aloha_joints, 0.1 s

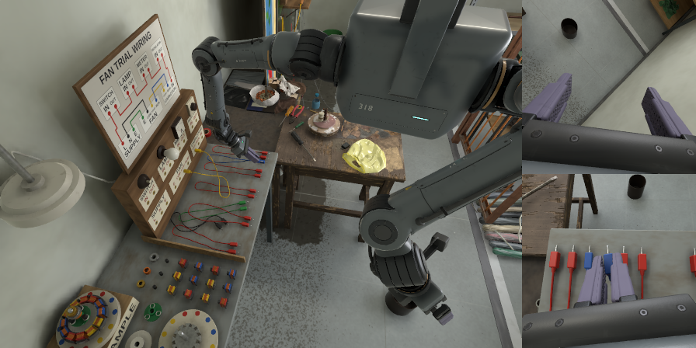R joints -31 82 -63 82 -11 40 149, -60 -484 64, -16 63 -76, 94 34 8, 12. L joints 120 -5 -140 89 -75 41 123, 457 152 387, -22 48 -85, 67 71 22, 94. Torso joints 607. Camera 771 -65 1040, -59 -28 -76, -39 92 -4
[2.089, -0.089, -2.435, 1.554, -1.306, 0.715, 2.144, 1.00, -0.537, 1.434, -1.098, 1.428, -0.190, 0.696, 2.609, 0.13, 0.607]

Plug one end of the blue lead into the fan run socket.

[2.089, -0.089, -2.435, 1.554, -1.306, 0.715, 2.144, 1.00, -0.570, 1.564, -1.119, 1.593, -0.091, 0.532, 2.407, 0.00, 0.607]
